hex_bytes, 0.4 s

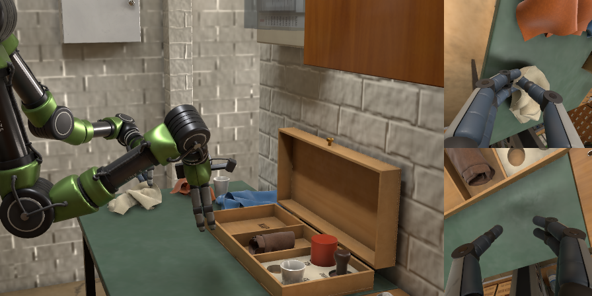R -34 438 1214, 16 98 6, 2 6 -100, 50, tips 0 -34 146, 12 32 146, -12 33 146. L -243 543 1851, 30 87 -40, 52 -50 -69, 0, tips 0 5 146, 12 -4 147, -12 -2 147. Base. Camera 586, 0 23 97, 100 0 0

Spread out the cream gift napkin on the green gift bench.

85B7DE5E780080080099F80080080080080080080080080080690B62C800800800FFF800800800800800800800800800800800800
